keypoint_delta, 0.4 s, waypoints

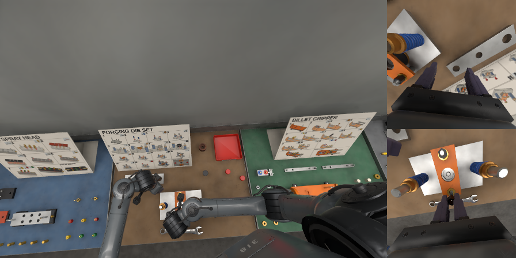R -61 871 -92, 0 100 0, 100 0 6, 16. L -192 905 52, 0 100 0, -73 1 68, 68. Base. Head -29 69. Camera 996, 0 93 36, 100 0 0

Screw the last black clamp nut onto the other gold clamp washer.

R500500500516500501485500499 L484507506476499454522501549 B500500500
